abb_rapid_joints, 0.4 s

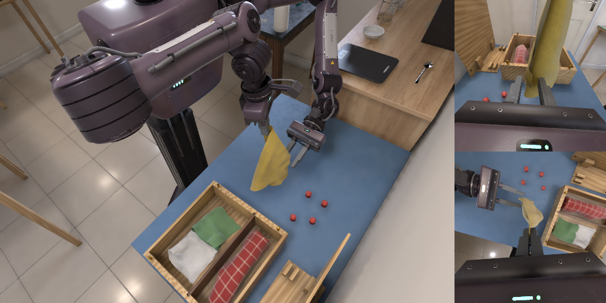R joints 117 8 -94 116 -76 16 173, 342 60 350, 12 7 -99, 46 -89 -1, 2. L joints 74 70 -122 108 0 37 -135, 385 122 176, 9 -94 -34, -100 -9 0, 29. Torso joints 820. Base. Camera 651 -292 901, -48 34 -80, 69 72 -10
T_ROB_R: MoveAbsJ [117.2,7.6,-94.3,115.8,-75.7,15.8,172.8], vmax, fine, tool0;
T_ROB_R: g_MoveTo 1.8;
T_ROB_L: MoveAbsJ [73.5,70.4,-122.1,108.2,0.0,36.8,-134.8], vmax, fine, tool0;
T_ROB_L: g_MoveTo 28.7;
Set_torso [820.2];
Set_base [0.0,0.0,0.0];

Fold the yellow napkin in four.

T_ROB_R: MoveAbsJ [117.2,7.5,-94.3,115.7,-75.7,15.8,172.9], vmax, fine, tool0;
T_ROB_R: g_MoveTo 0.0;
T_ROB_L: MoveAbsJ [73.6,69.7,-122.5,108.3,0.7,35.9,-134.5], vmax, fine, tool0;
